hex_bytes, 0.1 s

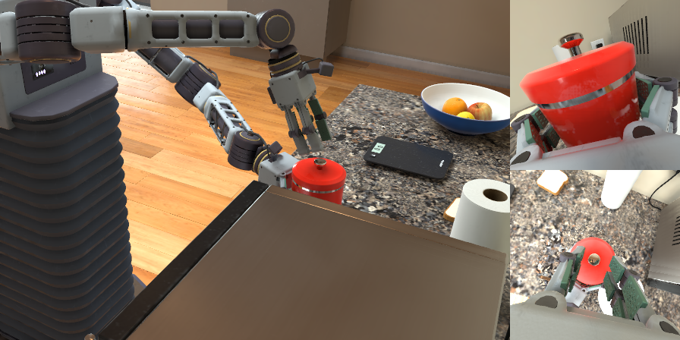R 138 511 1011, 41 89 -19, -42 0 -91, 45. L 162 642 996, 69 8 -72, -72 1 -70, 106. Camera 753, 2 50 86, 100 -4 0

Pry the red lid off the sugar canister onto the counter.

7F980386C80080080099D80080080080080080021B
